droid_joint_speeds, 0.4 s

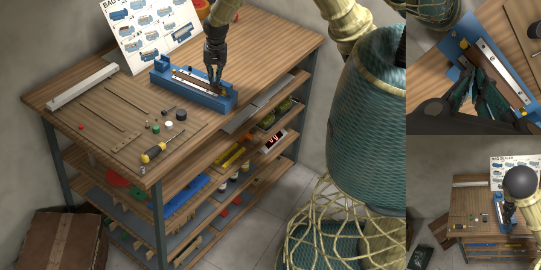R joints 148 -7 -24 131 40 -26 39, 534 -376 82, 0 -4 -100, 100 -5 0, 7. Torso joints 578. Base. Camera 601 1130 1276, -1 -71 -70, -100 1 0

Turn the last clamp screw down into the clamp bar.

[-0.09, -0.17, -0.13, -0.01, 0.29, -0.18, 0.61, 1.00, 0.000, 0.000, 0.000, 0.000]
